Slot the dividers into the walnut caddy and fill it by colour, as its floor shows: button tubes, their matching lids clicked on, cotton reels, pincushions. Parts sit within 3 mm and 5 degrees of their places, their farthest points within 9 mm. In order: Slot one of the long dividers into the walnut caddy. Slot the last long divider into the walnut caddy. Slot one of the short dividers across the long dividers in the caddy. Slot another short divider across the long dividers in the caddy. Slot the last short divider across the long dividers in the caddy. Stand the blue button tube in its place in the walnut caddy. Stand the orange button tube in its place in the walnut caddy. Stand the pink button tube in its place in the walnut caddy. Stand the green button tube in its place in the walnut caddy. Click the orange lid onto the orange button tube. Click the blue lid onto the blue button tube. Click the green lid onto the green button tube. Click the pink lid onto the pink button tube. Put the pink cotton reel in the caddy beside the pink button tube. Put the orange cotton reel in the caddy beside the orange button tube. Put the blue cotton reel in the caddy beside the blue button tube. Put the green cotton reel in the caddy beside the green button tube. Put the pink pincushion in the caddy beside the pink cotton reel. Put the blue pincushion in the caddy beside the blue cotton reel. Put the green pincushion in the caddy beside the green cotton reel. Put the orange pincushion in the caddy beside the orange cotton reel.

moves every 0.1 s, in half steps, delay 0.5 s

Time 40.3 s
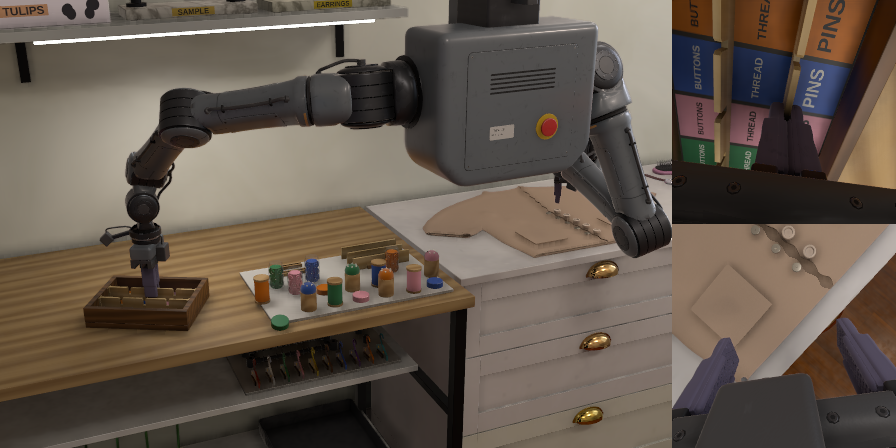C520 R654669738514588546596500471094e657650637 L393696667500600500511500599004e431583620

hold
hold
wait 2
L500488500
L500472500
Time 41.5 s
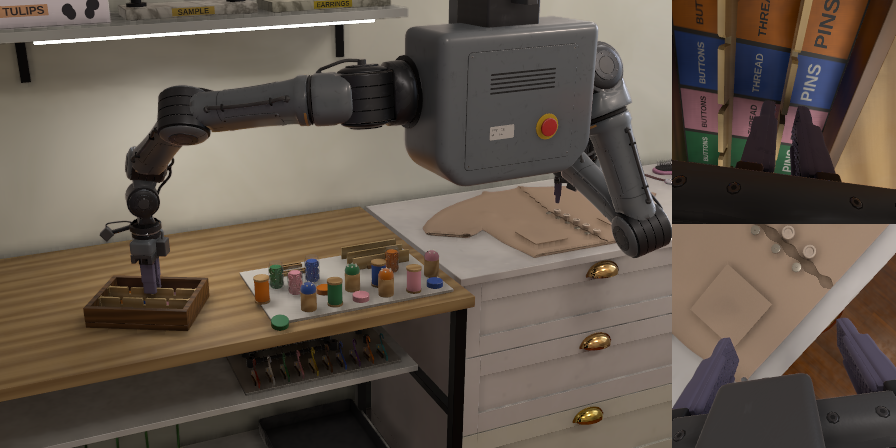C520 R654669738514588546596500471094e657650637 L394692667500600500511500599018e431581618

L597500553500490500500e503498527
L597502553500490500500e504498539
L596502554500490500500e507500546
L596500552498490499500
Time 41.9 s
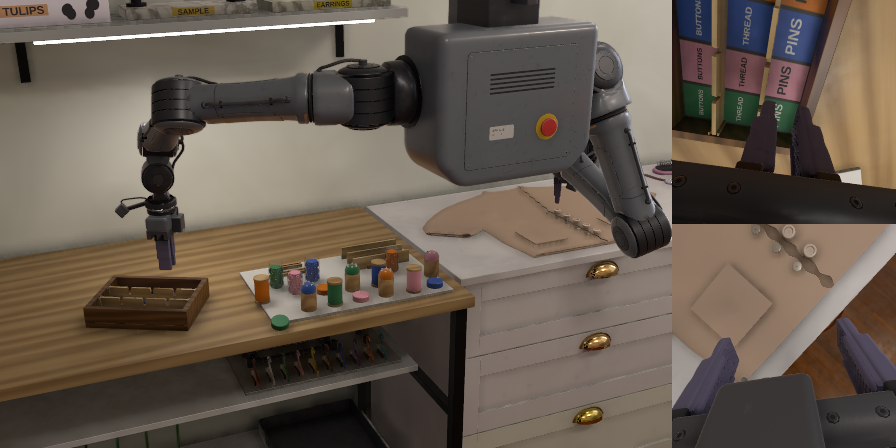C520 R654669738514588546596500470094e656650637 L405680674501600500508500600021e430576614

L596500552499488497500
L596500554501488498500
L596500554500488500500
L596500552500488500500
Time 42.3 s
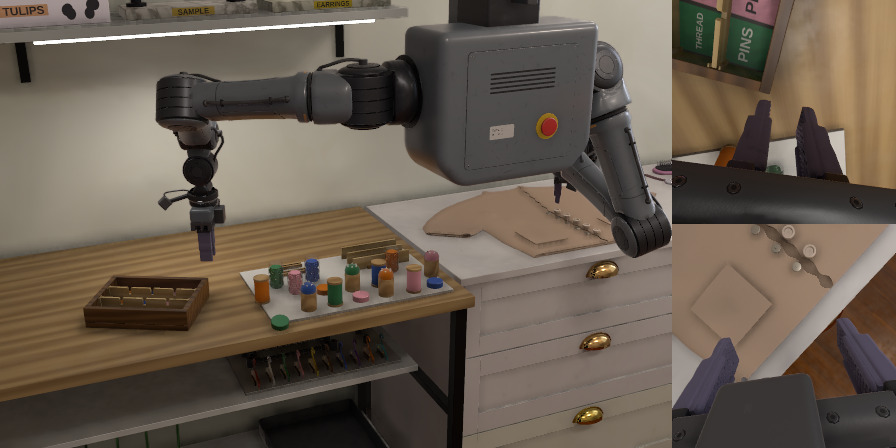C520 R654669738514588546596500471094e656650637 L427680685500600500501500600026e430576619

L596500552500488500500e528506568
L594500553500488500500e535506576
L596500554500488500500e539510571
L597500553500488500500e545510572
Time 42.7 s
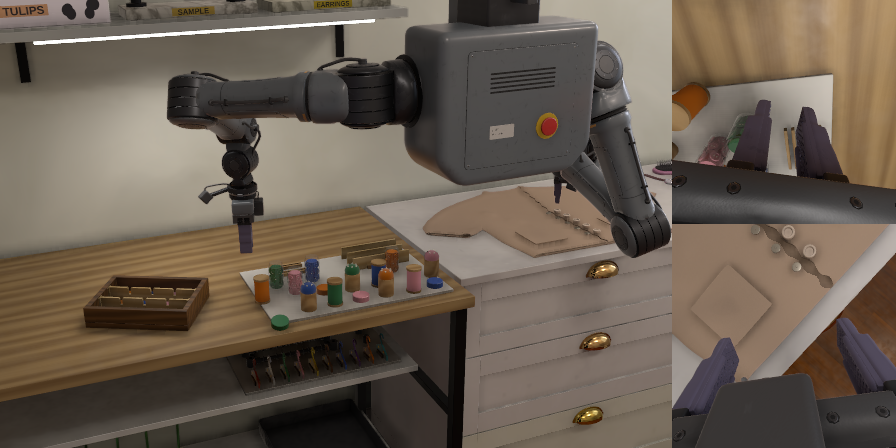C520 R654669738514588545596500470094e656650637 L448680697501600500492500600026e433578631

L596500552500488500500
L594500553500488500500
L596500554500490500500
L596500554500490500500
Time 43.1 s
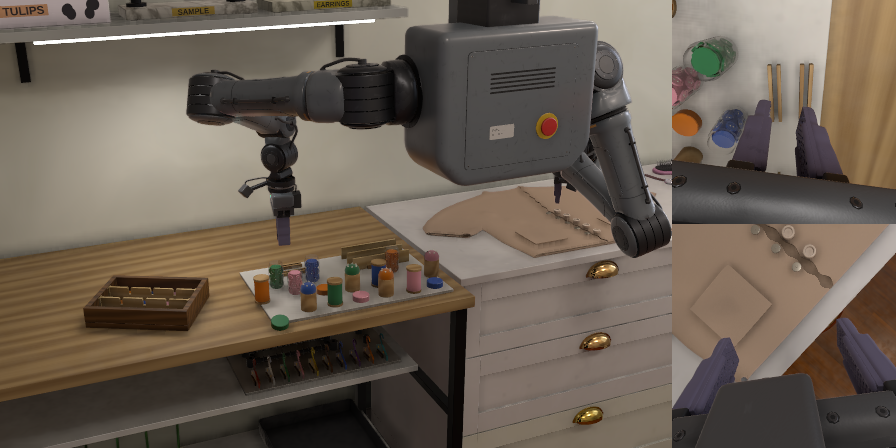C520 R654669738515588546596500470094e656650637 L469680708500600500482500598026e440580646

L596500552501490498500
L592502549500492500500
L580512546500492500500
L566524538500494500500e567514537
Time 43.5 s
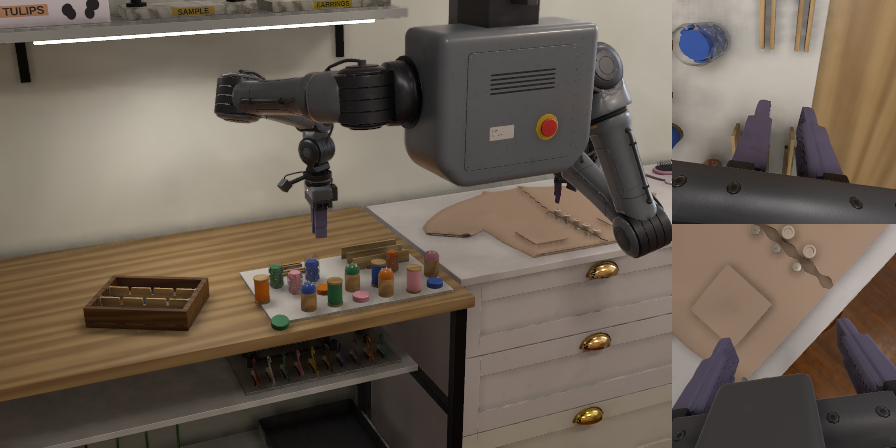C520 R654669738515588546596500470094e657650637 L491681719500600500474500596026e451582662

L538530522500496500500e546514522
L514530507e521514508
L500520500
hold
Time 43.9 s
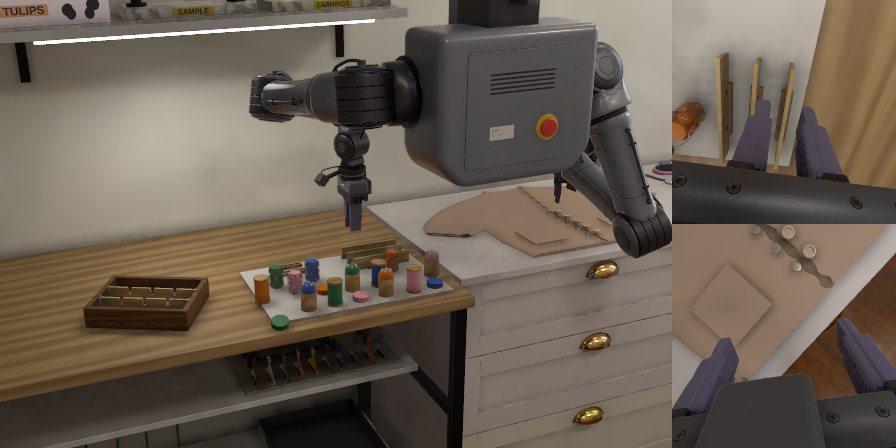C520 R654669738514588546596500470094e657650637 L512681730500600500467500594026e468586675

hold
hold
hold
L500510500
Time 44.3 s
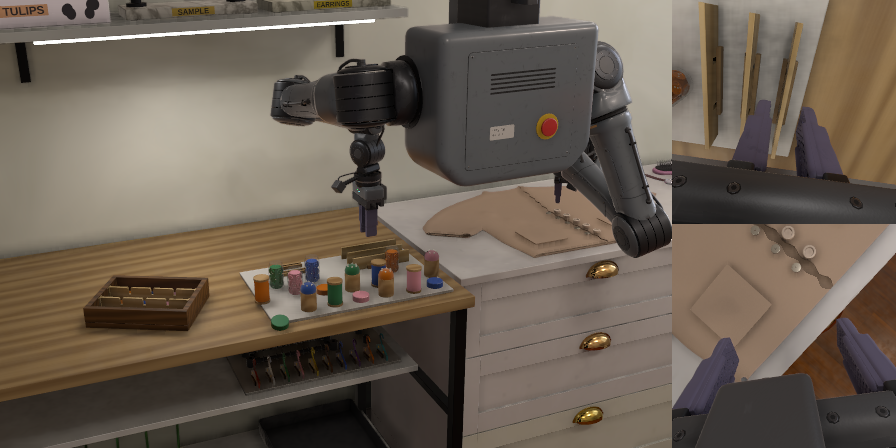C520 R654669738514588546596500471094e657650637 L519687734500600499464501593026e478589681

L502522501
L503534499
L503540499
L500536500
L498524499
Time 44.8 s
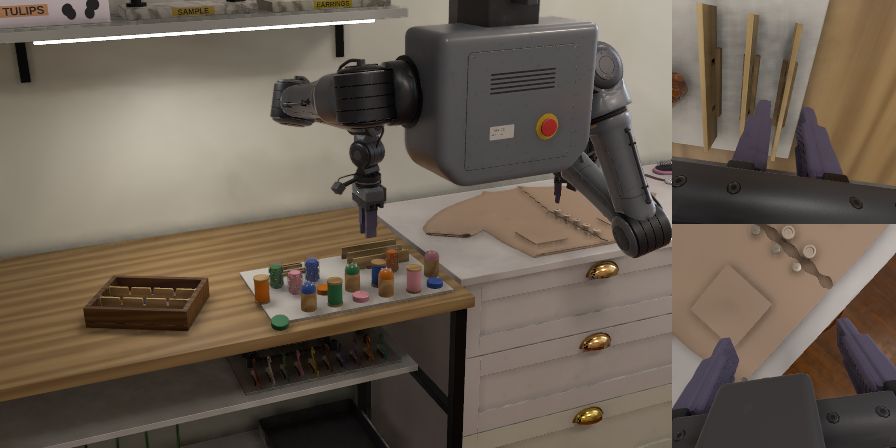C520 R654669738514588546596500471094e657650637 L519687734500600500464500593026e478590681

L500512500
hold
hold
L500500500500500500474
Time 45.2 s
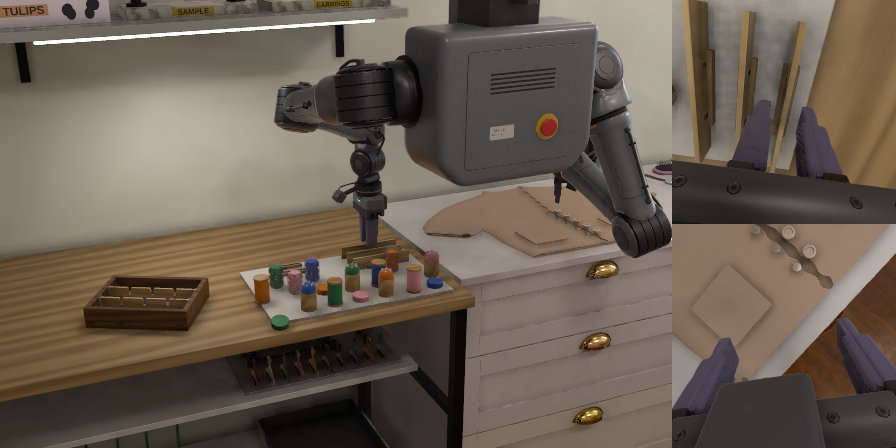C520 R654669738514588546596500471094e657650637 L520694734500600500464500593026e481593681

hold
hold
hold
hold
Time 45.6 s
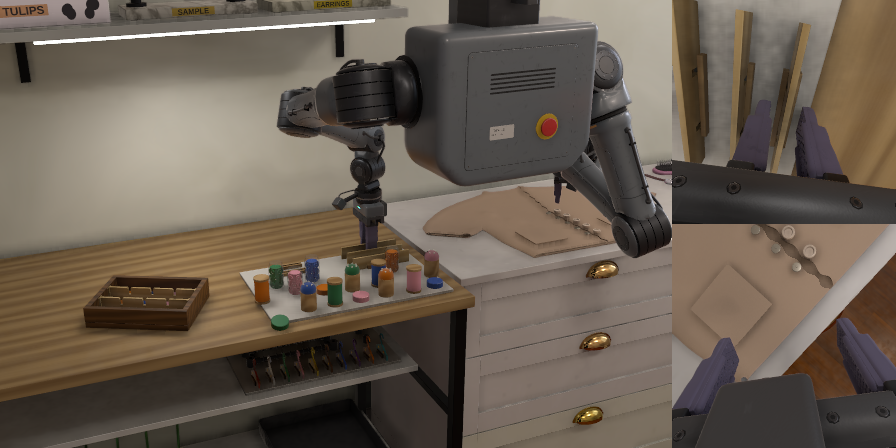C520 R654669738514588546596500471094e657650637 L519698734500600500464500593026e482595681

hold
hold
hold
hold
hold
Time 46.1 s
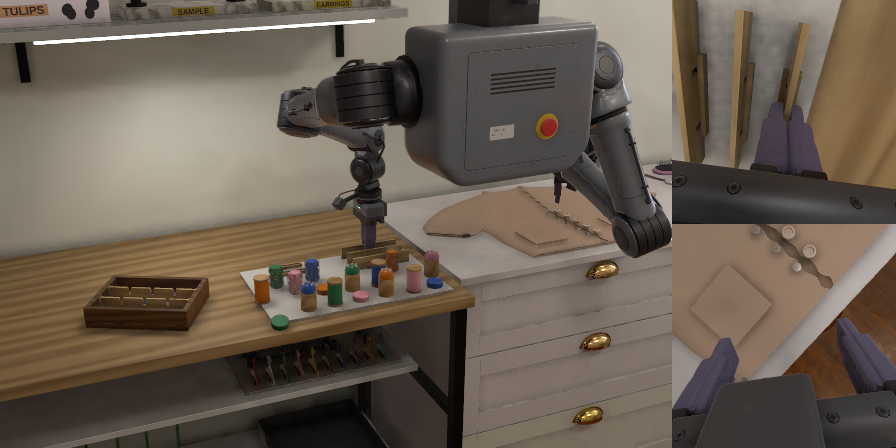C520 R654669738514588546596500471094e657650637 L519698734500600500464500593004e482595681

L500486500
L498470499
L489446495
L476428488500498500500
L454426478500494500500e440450478
L435438467500492500500e431440469
L420458457500488500500e426456456
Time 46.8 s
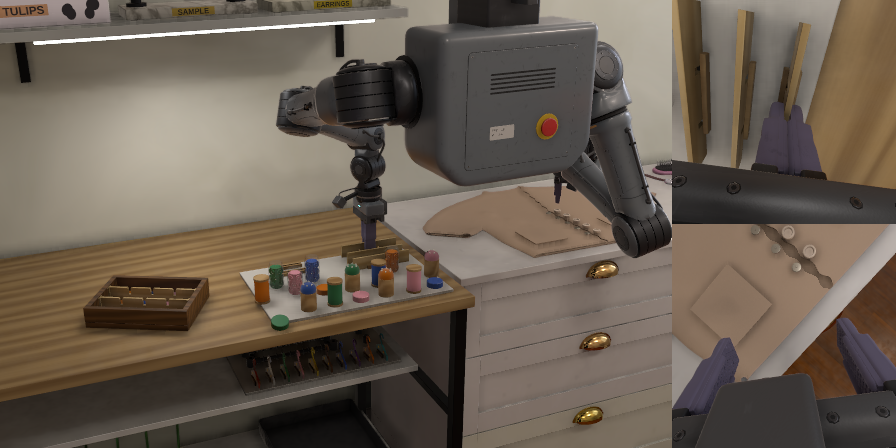C520 R654669738514588546596500471094e657650637 L519695734500600500464500593004e481595681

L412480451497484501500e428480445
L409494449497482501500e432490441
L410500450499480502500e439494441
L408500451499480502500e442494436
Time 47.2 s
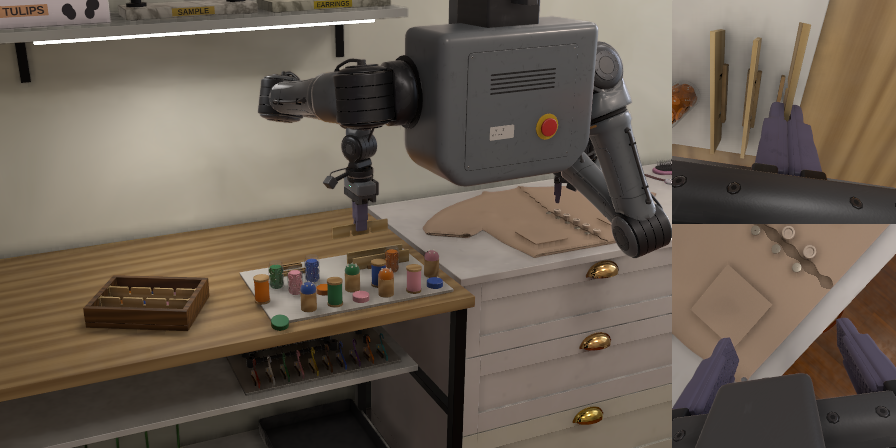C520 R654669738514588546596500471094e657650637 L512681731500600501462500592004e472587678

L408500451499478502500e448492435
L408500451499476502500
L408500451499476502500
L408500451499476502500
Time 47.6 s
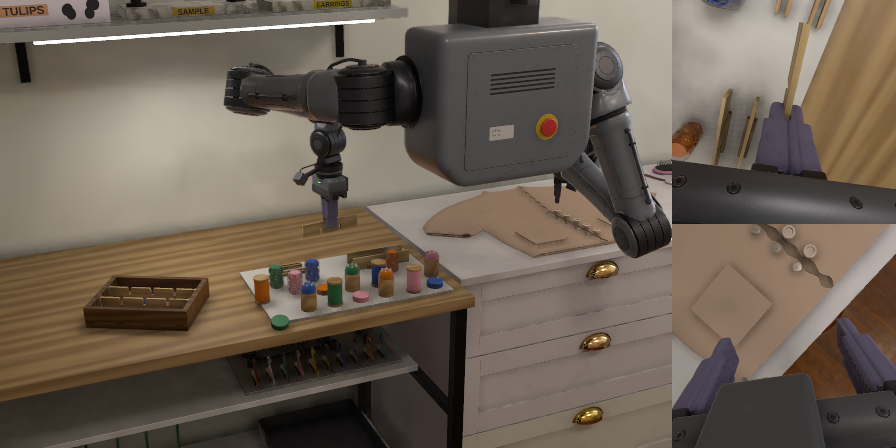C520 R654669738514588546596500471094e657650637 L492677720500600500450500587004e456580667

L408500451499476502500
L408500451497474501500
L409500452497474501500e477492442
Re506502502 L408500451499474502500e479490442
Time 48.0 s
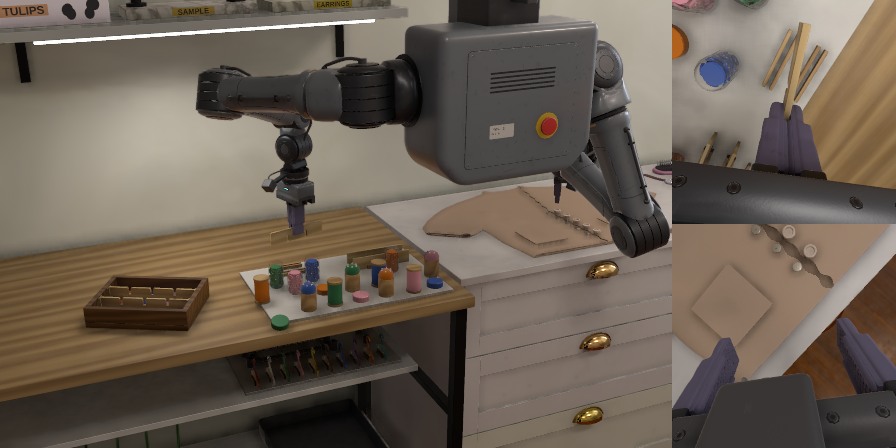C520 R654669738514588546596500471094e656650637 L472676710499600499436500577004e444579653

L410500450499474502500e483494447
L408500451499476502500e487496452
L408500451499476502500e490498452
L410500450499476502500e491500460
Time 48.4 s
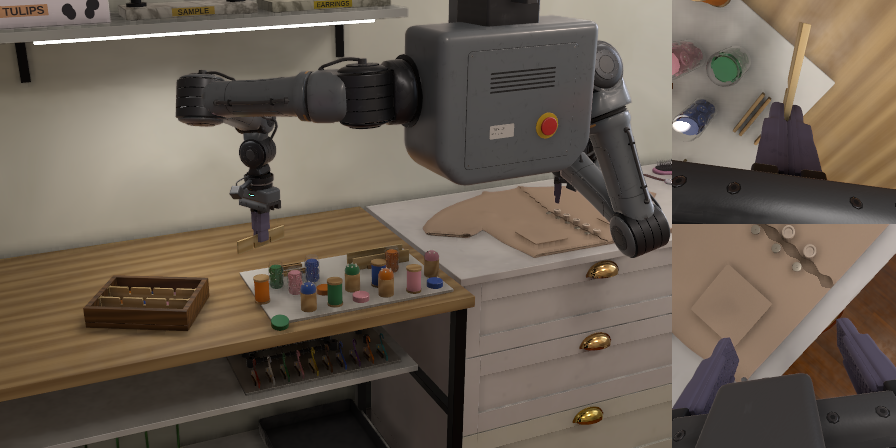C520 R654669738514588546596500471094e656650637 L451677699499600497422501563004e436578638

L409500449499476502500e493498464
L408500451499476502500e495496475
L408500451497478501500
L409500452498480499500
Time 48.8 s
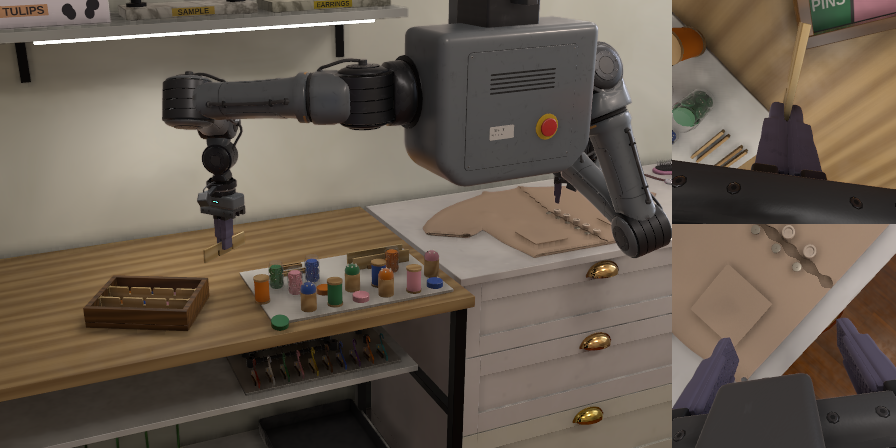C520 R654668738514588546596500471094e657650637 L431676689498600496412500547004e432577626

L409500452500480500500
L409498452499482502500
L411502453499484502500
L425518460499488502500
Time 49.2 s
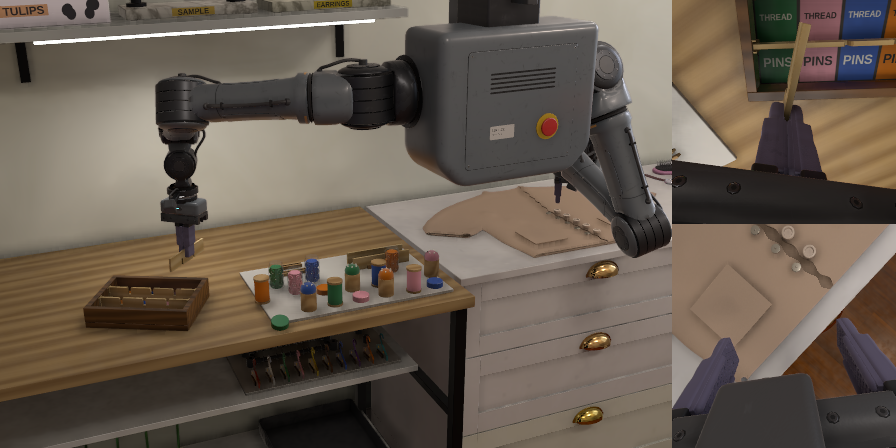C520 R654668738514588546596500471094e656650637 L410677678499600495405500530004e430576618

L446534470499492502500
L470538484
L489532495
L497516501
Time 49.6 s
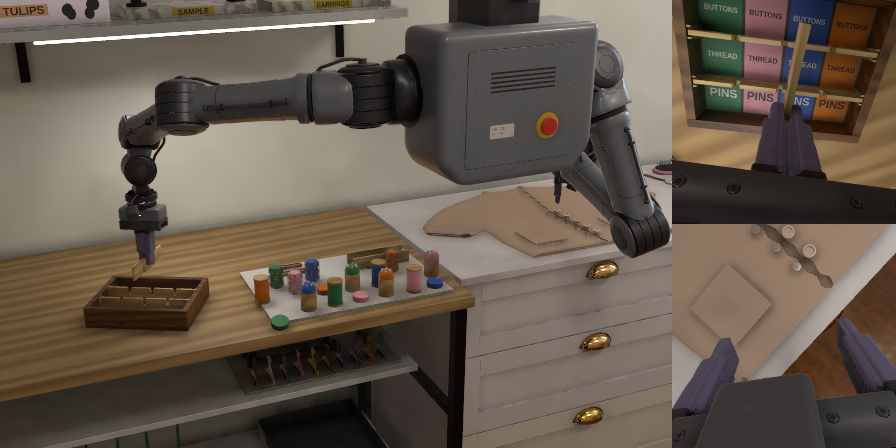C520 R654669738514588545596500471094e656650637 L390676667500600494401501516004e430577617

L500504500
hold
L500500500
hold
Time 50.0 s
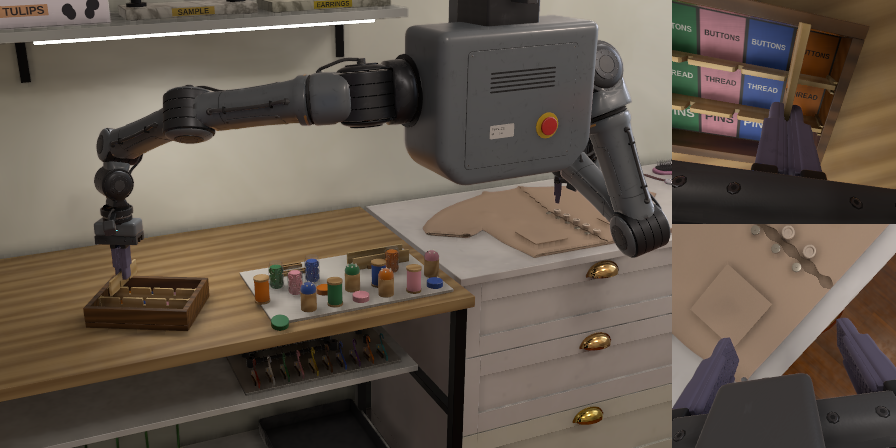C520 R654669738514588546596500471094e656650637 L379683662500600493401500511004e432582624

hold
L502502501
L502506501
L503508499
L503510499
L502510501
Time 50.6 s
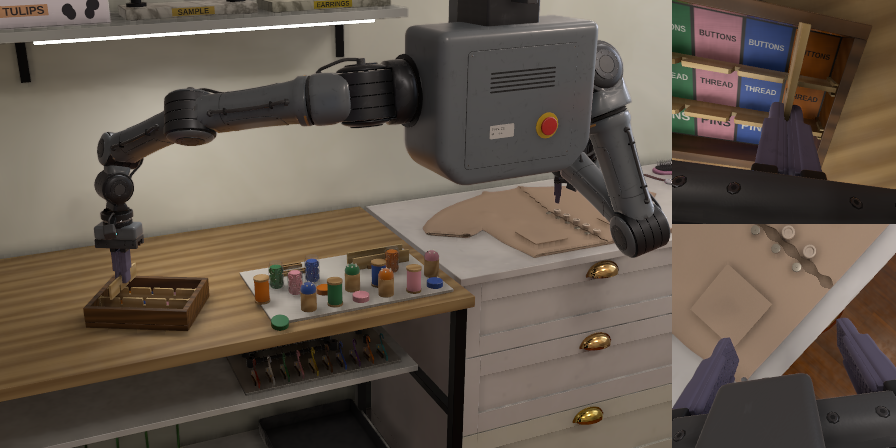C520 R654669738514588546596500471094e656650637 L379685662499600494401500511004e432584625

L499510504
L501510506
L501510506
L499510504
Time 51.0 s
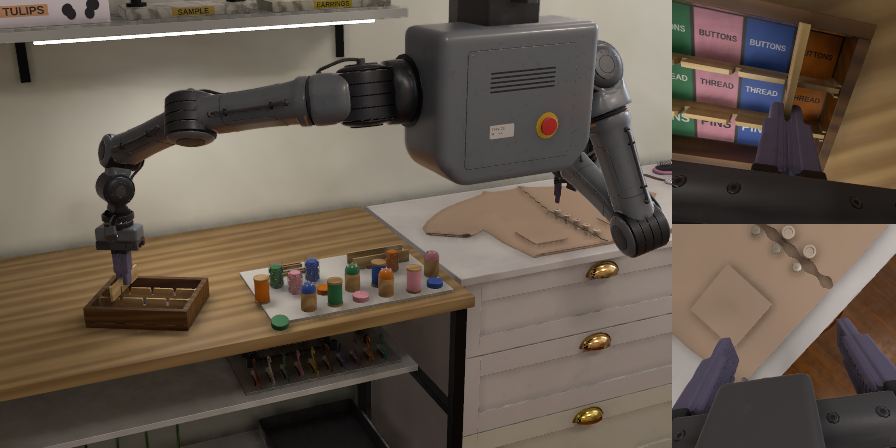C520 R654669738514588546596500471094e656650637 L380686662499600493401500511004e432584625

L499510504
L501514503503498499500
L502516501507498500500
L500516500509500501500
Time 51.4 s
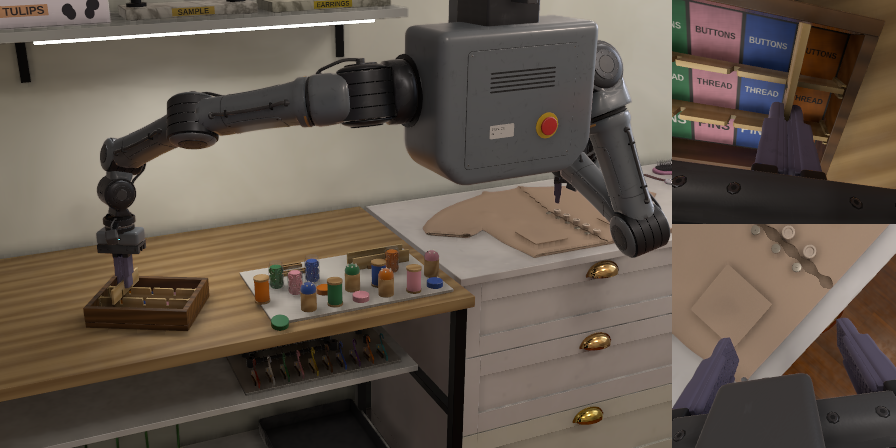C520 R654669738514588546596500471094e656650637 L380688662499600493401500511004e433586626

L502516501504500501500
L502520501
L502522501502500501500
L504498501500500500500
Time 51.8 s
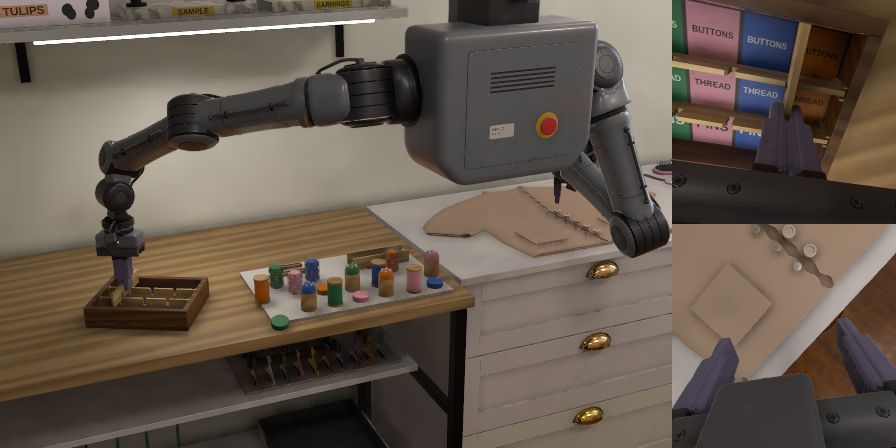C520 R654669738514588546596500471094e655650637 L380690662500600496401501511004e433587626

hold
L502496501
hold
hold
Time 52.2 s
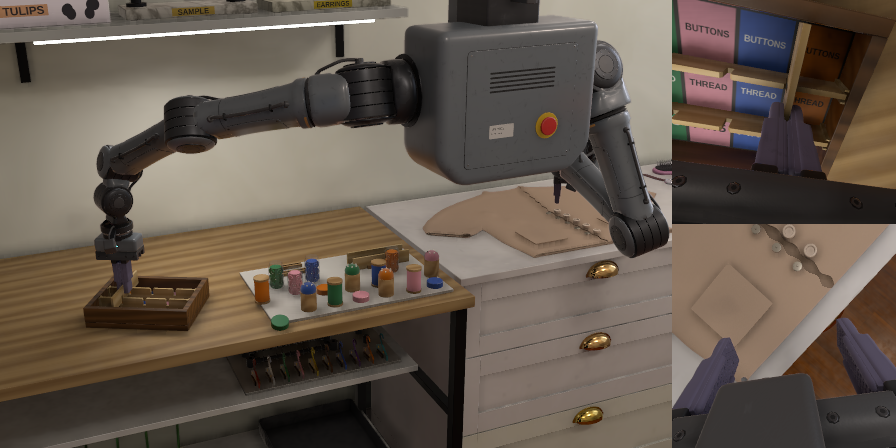C520 R654669738514588546596500470094e655650637 L379691662500600500401500511004e433587623

hold
L501488498
L501480498497500501500
L498474499494500501500
L496470499492500502500
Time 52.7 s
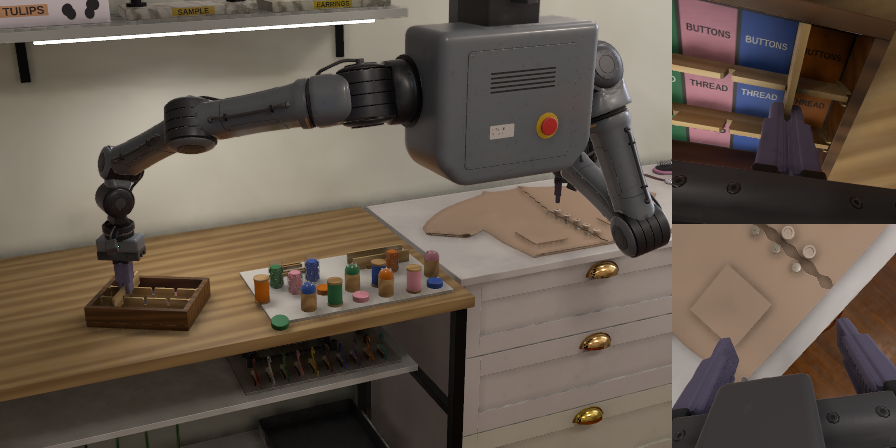C520 R654668738514588546596500471094e656650637 L380691662500600500401500511004e432587623

L497472498
L497478498497500501500
L497488498497500501500
hold
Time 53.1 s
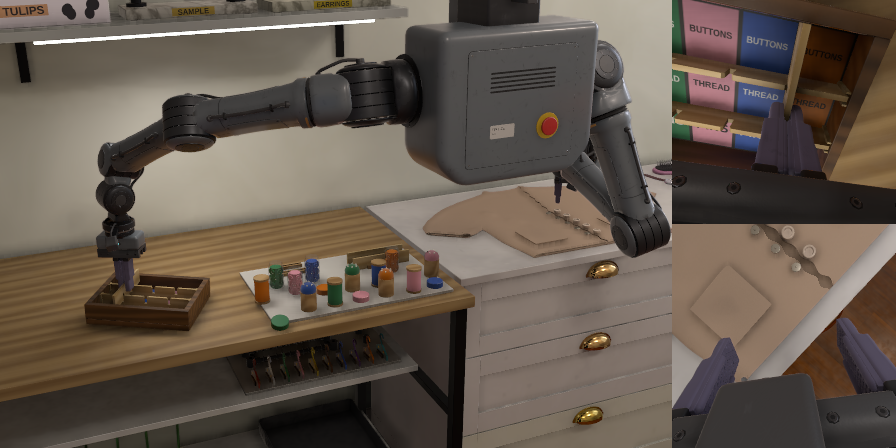C520 R654669738514588545596500471094e656650637 L381689662500600498401500511004e432586621

L497492501
hold
hold
hold
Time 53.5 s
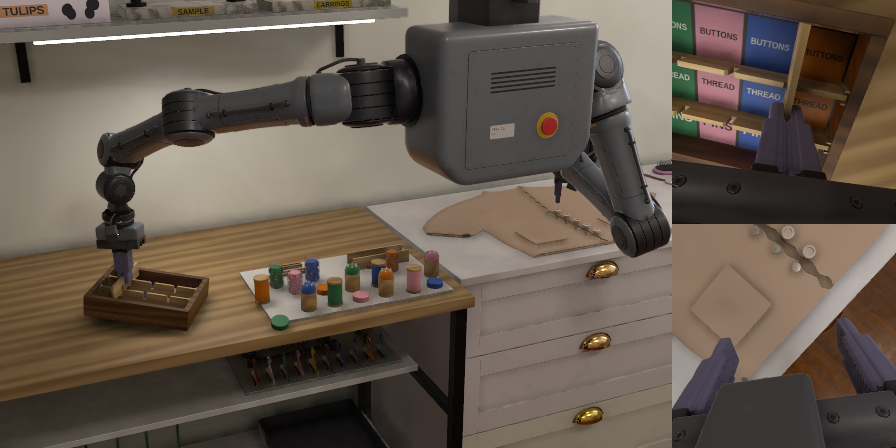C520 R654669738514588546596500471094e656650637 L380684662500600495401500511004e432584622

L499496502
hold
L497498501
L497502501
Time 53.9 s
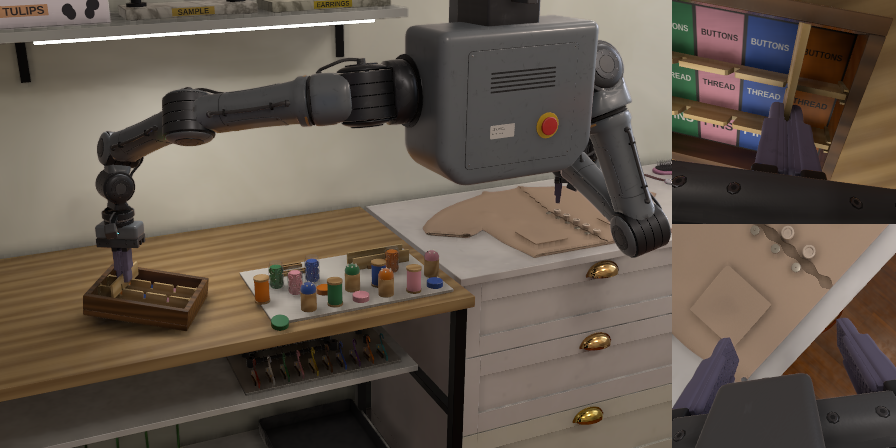C520 R654668738514588546596500471094e656650637 L380684661500600494401500511004e432583622

L496504502
L496506502
L497508501
L497508501
L497508501
L497508501
L497508501
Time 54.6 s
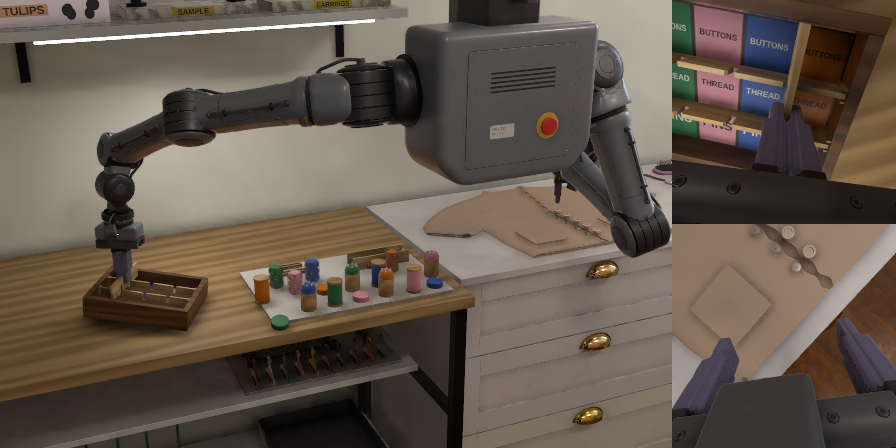C520 R654669738514588546596500471094e656650637 L380685661500600494401500511004e432584623

L497508501
L497512501502498501500
L502496501499498502500
L502492501
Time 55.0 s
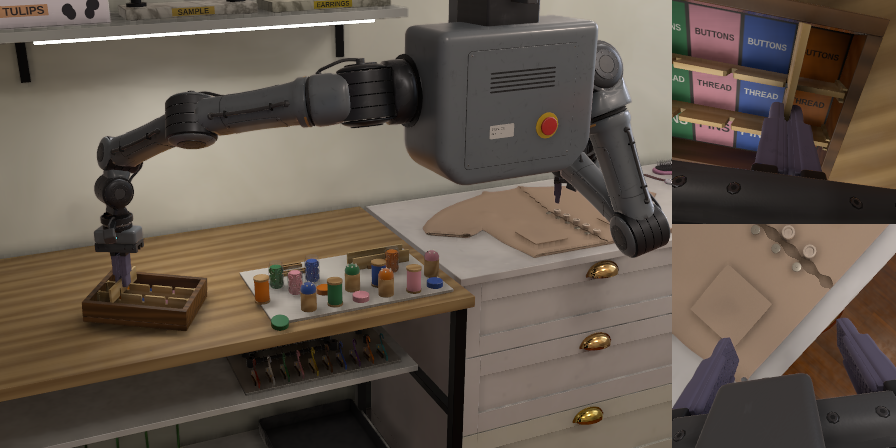C520 R654669738514588546596500471094e656650637 L379687662499600494401500511004e433586625

L501496503
hold
hold
hold
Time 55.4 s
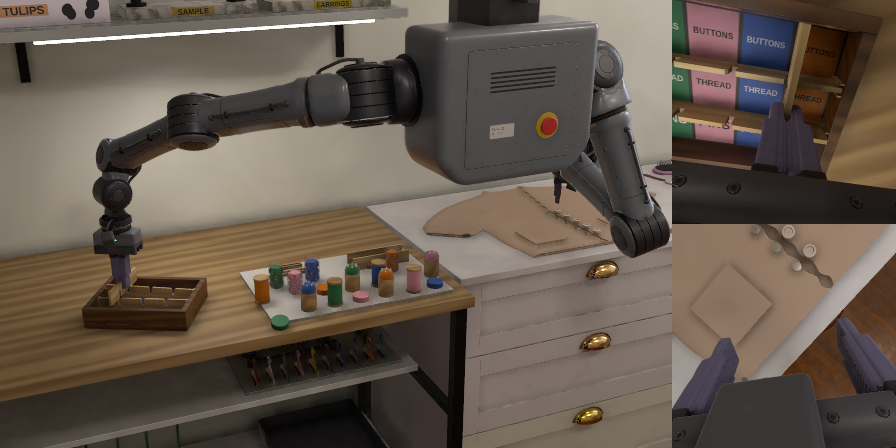C520 R654669738514588545596500471094e655650637 L379688662500600496401501511004e433587626

L499504504
L498508506504498501500
L498510506507498500500
L498512503507498500500
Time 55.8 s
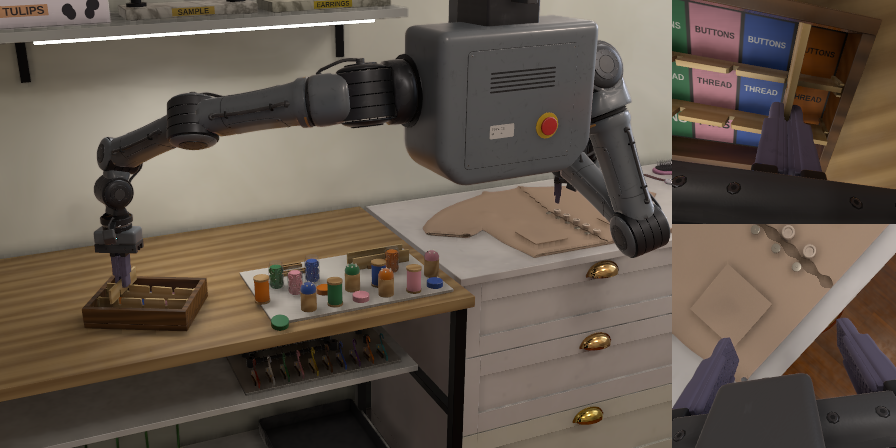C520 R654669738514588546596500471094e656650637 L379687662500600494401500511004e433586626

L498512503504500501500
L499512504504500501500
L499514504
L499514504
L499516504
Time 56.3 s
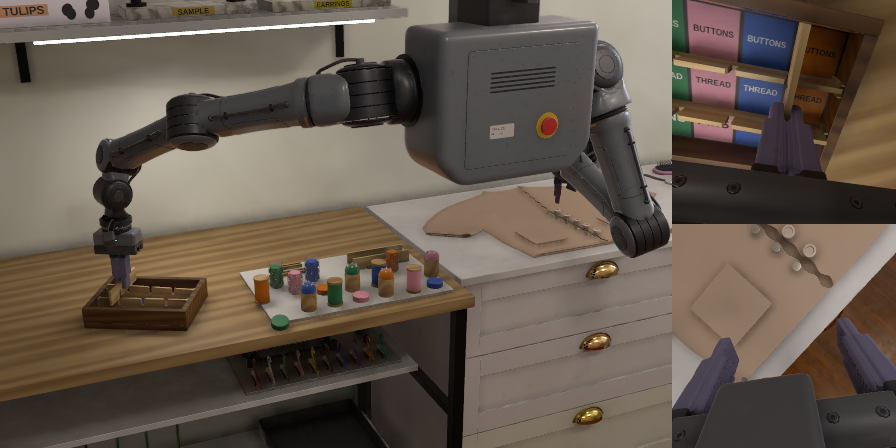C520 R654669738514588545596500471094e656650637 L379688662500600497401500510004e433587625

L499516504
hold
hold
hold
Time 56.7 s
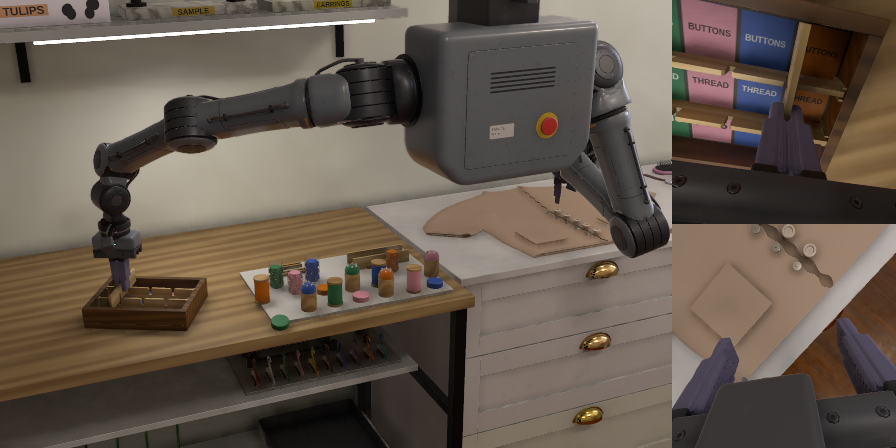C520 R654669738514588545596500471094e655650637 L379690662501600500400501510004e433587623

hold
hold
L501510506
L502512504502502501500
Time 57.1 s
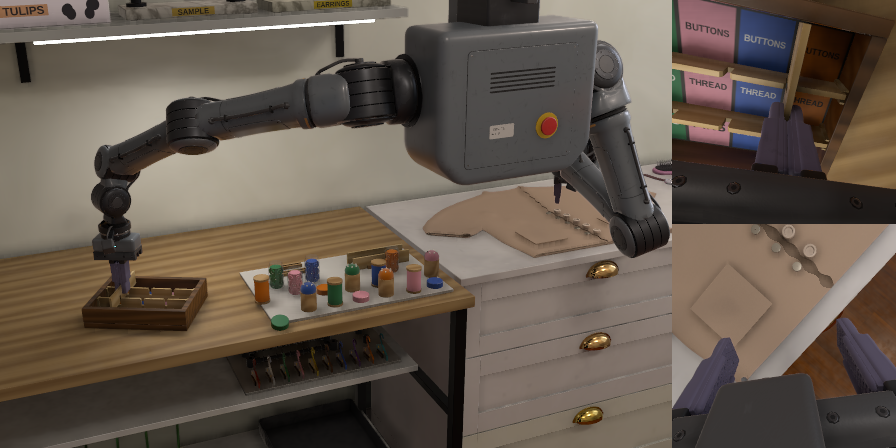C520 R654669738514588546596500470094e655650637 L378691662501600499400501509004e433588625

L504516505
L504518505
L504520505
L504520505
L504520505
L504520505
L504522505
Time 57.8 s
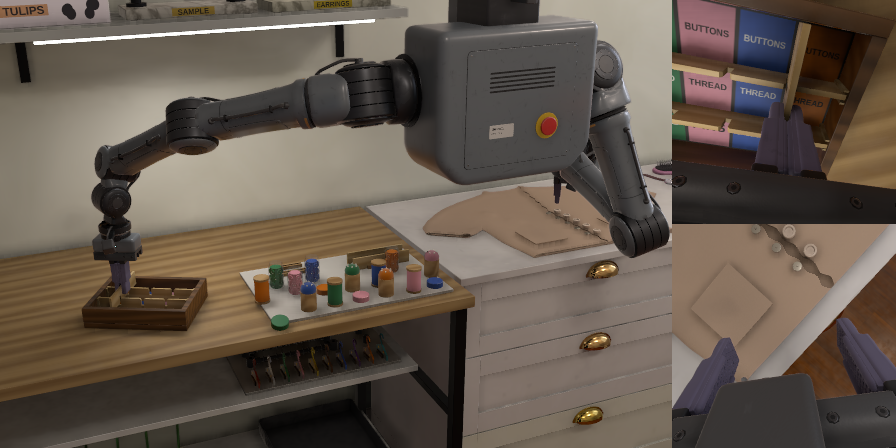C520 R654669738514588546596500471094e656650637 L378691662500600500400500510004e433588624

L504524505
L504522505
L504518505
L504516505
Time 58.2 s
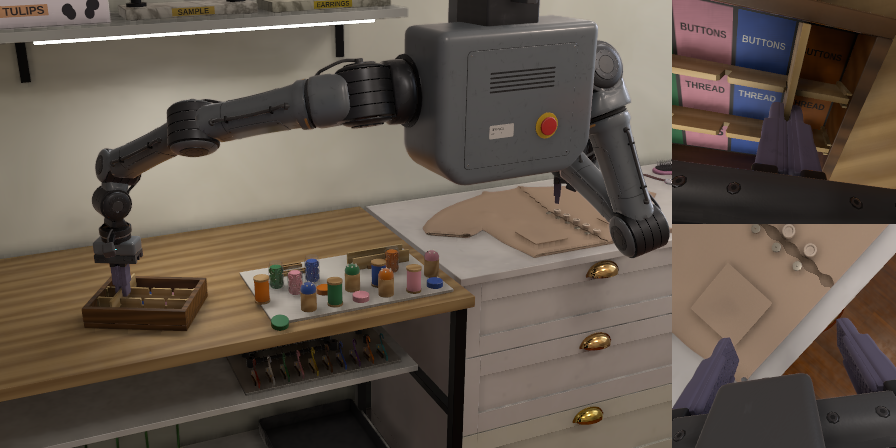C520 R654669738514588545596500471094e656650637 L378693662500600500400500510004e433589625

hold
hold
hold
hold
